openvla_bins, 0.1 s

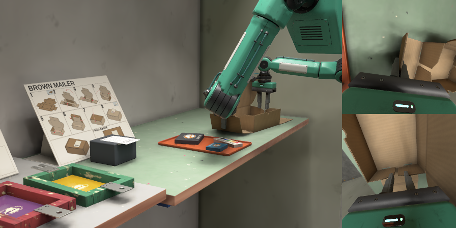R 454 -38 2176, 0 98 20, -76 -13 63, 29. L 234 50 1932, 1 83 55, 61 -44 65, 2. Base. Camera 418, 0 -99 -17

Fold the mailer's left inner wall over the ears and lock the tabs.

128 128 128 128 128 128 69 129 123 129 122 127 134 0 128 128 128
